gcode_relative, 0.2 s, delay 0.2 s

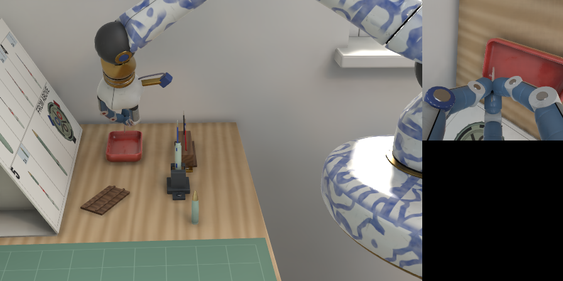R 665 141 79, 39 -43 -82, -25 80 -54, 0, tips 0 -8 147, 7 4 146, -5 3 145. Camera -218 1006 616, 54 -72 -43, -79 -61 2

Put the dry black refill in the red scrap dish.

G91 G1 X0.0 Y0.1 Z-3.2
